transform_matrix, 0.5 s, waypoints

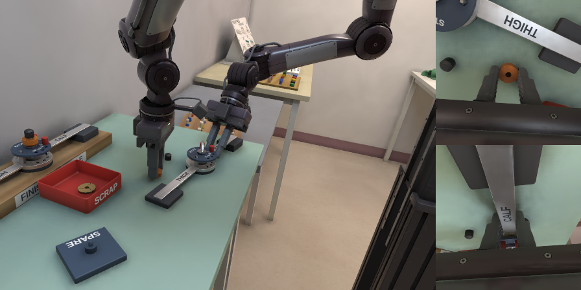R 365 -40 861, 12 57 -82, -98 20 0, 18. L 451 99 860, 0 0 -100, -17 98 0, 26. Base. Camera 173 656 1224, 23 -87 -43, -95 -30 11
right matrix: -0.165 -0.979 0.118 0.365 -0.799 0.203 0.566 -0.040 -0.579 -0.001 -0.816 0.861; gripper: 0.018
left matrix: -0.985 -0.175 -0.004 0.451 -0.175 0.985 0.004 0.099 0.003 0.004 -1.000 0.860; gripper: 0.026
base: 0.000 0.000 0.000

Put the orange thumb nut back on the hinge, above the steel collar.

right matrix: -0.166 -0.979 0.115 0.365 -0.803 0.202 0.561 -0.040 -0.573 0.000 -0.819 0.860; gripper: 0.000
left matrix: -0.987 -0.162 -0.004 0.451 -0.162 0.987 0.003 0.099 0.004 0.004 -1.000 0.889; gripper: 0.000
